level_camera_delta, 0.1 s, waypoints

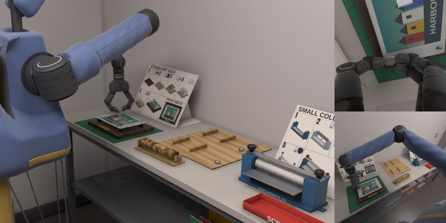R -250 708 2376, 1 100 0, -94 1 -35, 25, tips 0 -24 159, 15 23 160, -15 23 160. Camera 766, 0 29 96, 100 -1 0

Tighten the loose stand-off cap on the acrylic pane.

R499499501500446500501t500500500i500500500m500500500
